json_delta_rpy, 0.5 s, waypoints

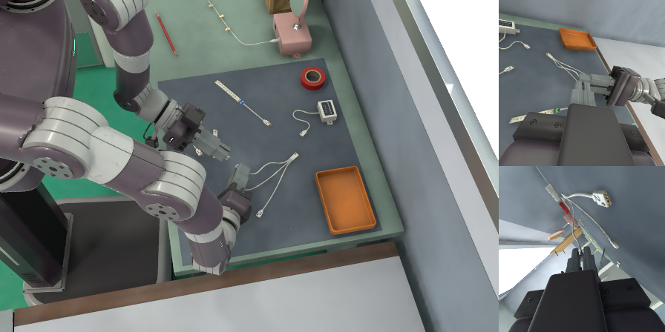R 463 -74 56, 30 93 -22, -52 -4 -86, 10. L 423 -45 97, 79 -40 -46, -33 -92 22, 3. Base. Camera 440 -646 1086, 4 49 -87, 100 -5 1

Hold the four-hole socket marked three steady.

{"right": {"position": {"x": 0.5, "y": 0.4, "z": -0.1}, "rotation": {"roll": 0.0, "pitch": -0.1, "yaw": -0.1}, "grip": 0.01}, "left": {"position": {"x": 0.1, "y": 0.5, "z": 0.8}, "grip": 0.00}, "base": {"forward": 0.1, "left": 0.0, "turn_left": 0.0}}
